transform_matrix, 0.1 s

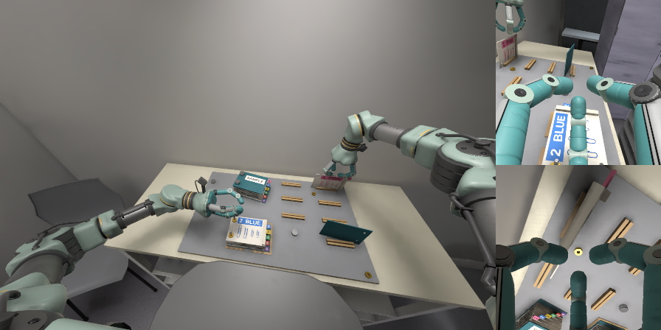R 659 -278 130, 6 0 -100, -100 1 -6, 25, tips 0 -21 132, 18 10 132, -18 10 132. L 414 85 169, 0 -100 0, -77 0 64, 17, tips 0 19 145, 13 -8 145, -13 -8 145. Base. Camera 110 12 629, 74 11 -67, 15 -99 0
right matrix: -0.015 -0.998 0.055 0.659 -1.000 0.015 0.004 -0.278 -0.005 -0.055 -0.998 0.130; gripper: 0.025; thumb: 0.000 -0.021 0.132; index: 0.018 0.010 0.132; middle: -0.018 0.010 0.132
left matrix: 0.640 -0.768 -0.001 0.414 0.001 0.002 -1.000 0.085 0.768 0.640 0.002 0.169; gripper: 0.017; thumb: 0.000 0.019 0.145; index: 0.013 -0.008 0.145; middle: -0.013 -0.008 0.145
base: 0.000 0.000 0.000

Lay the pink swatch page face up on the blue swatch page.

right matrix: -0.001 -0.998 0.058 0.667 -1.000 0.001 0.001 -0.288 -0.001 -0.058 -0.998 0.130; thumb: 0.000 -0.020 0.132; index: 0.018 0.011 0.132; middle: -0.018 0.011 0.132
left matrix: 0.640 -0.768 -0.001 0.413 0.002 0.002 -1.000 0.085 0.768 0.640 0.003 0.169; gripper: 0.025; thumb: 0.000 0.020 0.147; index: 0.018 -0.010 0.146; middle: -0.017 -0.010 0.146
